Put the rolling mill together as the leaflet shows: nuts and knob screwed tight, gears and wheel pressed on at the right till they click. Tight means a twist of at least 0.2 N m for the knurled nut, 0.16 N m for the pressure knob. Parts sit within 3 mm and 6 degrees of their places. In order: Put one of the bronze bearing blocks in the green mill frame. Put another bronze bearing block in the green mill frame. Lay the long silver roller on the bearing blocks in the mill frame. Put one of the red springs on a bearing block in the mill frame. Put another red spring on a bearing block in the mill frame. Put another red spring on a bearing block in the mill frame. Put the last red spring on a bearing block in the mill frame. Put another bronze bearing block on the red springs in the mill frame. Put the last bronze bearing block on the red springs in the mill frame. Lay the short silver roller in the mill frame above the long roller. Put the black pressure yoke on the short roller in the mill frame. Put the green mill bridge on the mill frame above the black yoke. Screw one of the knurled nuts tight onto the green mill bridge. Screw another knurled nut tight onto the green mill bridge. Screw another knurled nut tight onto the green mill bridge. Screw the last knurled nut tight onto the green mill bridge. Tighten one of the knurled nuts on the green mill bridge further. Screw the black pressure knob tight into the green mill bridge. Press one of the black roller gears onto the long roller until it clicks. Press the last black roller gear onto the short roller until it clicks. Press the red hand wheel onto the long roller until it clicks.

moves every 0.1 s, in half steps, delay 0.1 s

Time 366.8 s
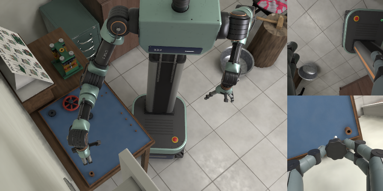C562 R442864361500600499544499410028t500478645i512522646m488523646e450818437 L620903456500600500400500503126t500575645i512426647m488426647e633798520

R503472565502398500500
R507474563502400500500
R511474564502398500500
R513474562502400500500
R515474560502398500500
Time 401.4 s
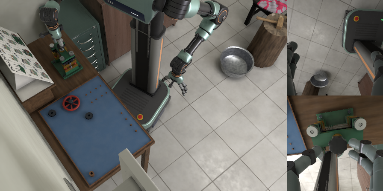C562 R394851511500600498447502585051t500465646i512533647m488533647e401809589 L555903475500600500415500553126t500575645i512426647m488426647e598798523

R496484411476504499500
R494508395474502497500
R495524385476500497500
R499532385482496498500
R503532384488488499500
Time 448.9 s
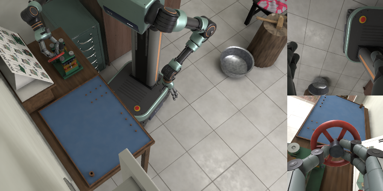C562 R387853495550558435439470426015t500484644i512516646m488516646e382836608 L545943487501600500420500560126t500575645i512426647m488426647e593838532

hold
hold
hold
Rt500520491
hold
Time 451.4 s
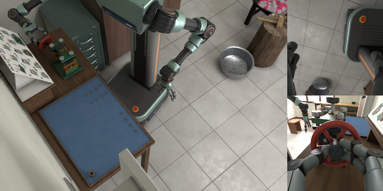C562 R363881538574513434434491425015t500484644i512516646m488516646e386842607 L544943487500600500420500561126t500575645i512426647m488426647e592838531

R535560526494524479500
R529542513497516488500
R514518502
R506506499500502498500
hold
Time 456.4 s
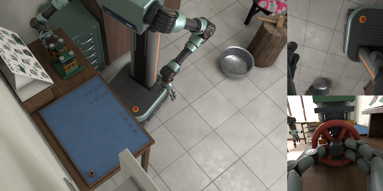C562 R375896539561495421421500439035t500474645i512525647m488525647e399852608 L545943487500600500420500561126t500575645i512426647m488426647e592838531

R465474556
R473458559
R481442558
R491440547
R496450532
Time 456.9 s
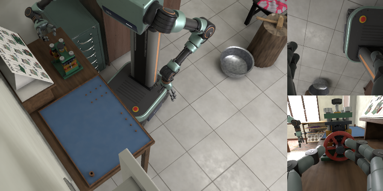C562 R367885554561495421421500439035t500474645i512525647m488525647e393840618 L544943487500600500420500561126t500575645i512426647m488426647e592838531

R500470516
hold
hold
hold
hold
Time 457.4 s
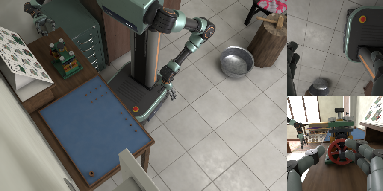C562 R367881556561495421421500439035t500474645i512525647m488525647e392836621 L544943487500600500420500561126t500575645i512426647m488426647e592838531

hold
hold
hold
hold
hold
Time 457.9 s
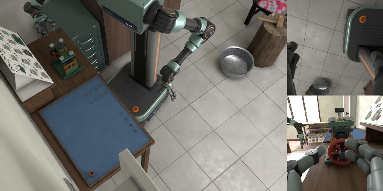C562 R367881556561495421421500439035t500474645i512525647m488525647e392837621 L544943487500600500420500561126t500575645i512426647m488426647e592838531

hold
hold
hold
hold
hold
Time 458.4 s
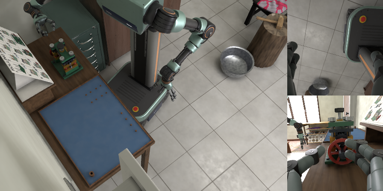C562 R367881556561495421421500439035t500474645i512525647m488525647e392837621 L544943487500600500420500561126t500575645i512426647m488426647e592838531

done
